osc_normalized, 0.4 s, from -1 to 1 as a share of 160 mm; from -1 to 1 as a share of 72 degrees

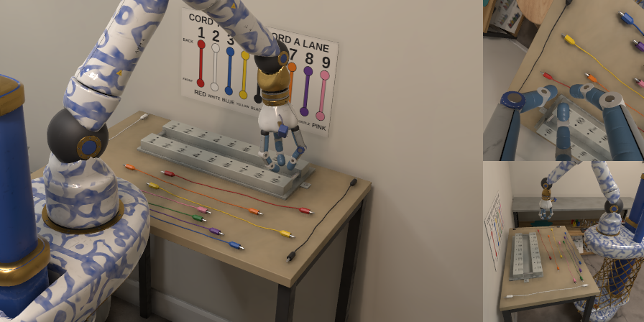R 442 -257 144, 1 -18 -98, -5 98 -18, 21, tips 0 -18 147, 16 9 147, -16 9 147. Base. Camera -867 -802 940, 78 39 -49, 47 -88 5

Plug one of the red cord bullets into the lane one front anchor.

[0.119, -0.093, -0.115, -0.020, -0.001, 0.002, 0.71, 0.000, 0.000, 0.000, 0.000, 0.000, 0.000, 0.000, 0.000, 0.000, 0.000, 0.000, 0.000]
